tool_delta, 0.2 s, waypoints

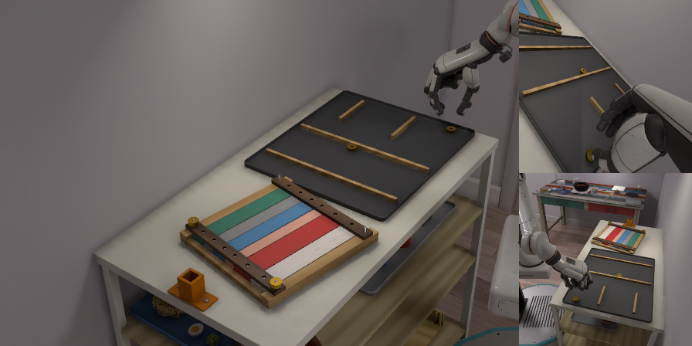R 471 1042 1851, -1 100 -1, -96 -1 29, 32, tips 21 40 177, 34 93 178, 9 93 178, -14 57 94, -31 55 84. Base. Camera 1132, -2 55 83, 100 4 0

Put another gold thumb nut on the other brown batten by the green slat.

R487492535501499499501t499499500i500500500l500500500 B500500500
